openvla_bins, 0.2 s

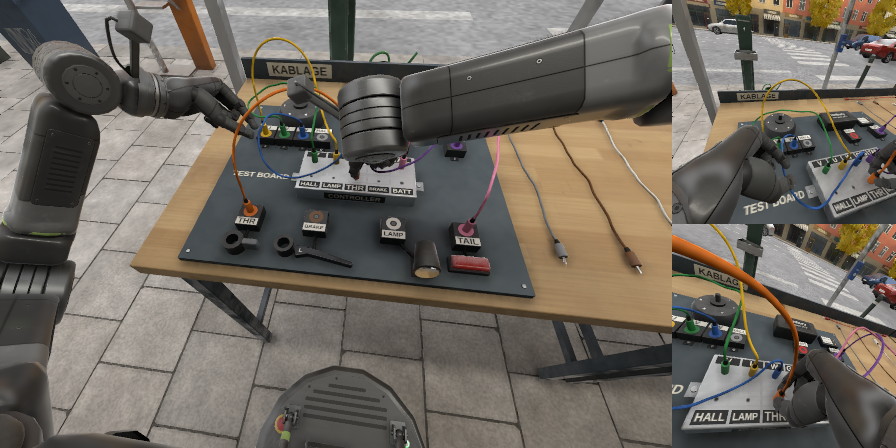R 40 -105 491, -19 43 88, 50 -73 46, 0, tips 15 37 124, 16 58 125, 7 44 71, -10 40 63, -21 39 57. L -159 -177 477, 68 46 57, -8 82 -57, 2, tips 15 -35 125, 16 -59 126, 6 -44 74, -10 -40 66, -21 -39 59. Base. Camera 417, -2 -57 -82

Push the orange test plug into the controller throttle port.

128 131 131 128 128 128 0 128 128 128 128 128 128 128 128 126 128 128 127 128 128 127 128 128 128 128 128 128 4 128 128 128 128 128 128 128 128 128 128 128 128 128 128 128 128 128 128
